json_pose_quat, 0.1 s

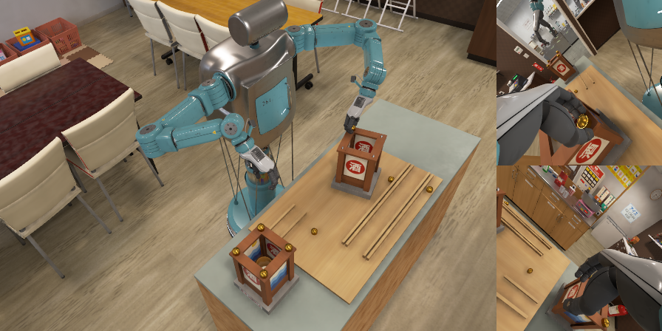R 400 -361 1155, 0 0 -100, 100 0 0, 46, tips 15 16 124, 21 77 125, 4 77 125. L 429 140 1053, 0 1 -100, -8 100 1, 32, tips 16 -24 124, 24 -70 125, 7 -71 125. Base. Camera 986 -939 2101, -52 45 -73, 73 68 -10
{"right": {"position": [0.400, -0.361, 1.155], "rotation": [0.001, -0.707, -0.707, -0.001], "gripper": 0.046, "thumb": [0.015, 0.016, 0.124], "index": [0.021, 0.077, 0.125], "middle": [0.004, 0.077, 0.125]}, "left": {"position": [0.429, 0.140, 1.053], "rotation": [0.001, -0.041, 0.999, 0.004], "gripper": 0.032, "thumb": [0.016, -0.024, 0.124], "index": [0.024, -0.070, 0.125], "middle": [0.007, -0.071, 0.125]}, "base": [0.000, 0.000, 0.000]}

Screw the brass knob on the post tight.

{"right": {"rotation": [0.000, -0.707, -0.707, -0.001]}, "left": {"position": [0.428, 0.140, 1.054], "rotation": [0.001, -0.224, 0.975, 0.002], "thumb": [0.015, -0.023, 0.124], "middle": [0.007, -0.070, 0.125]}}
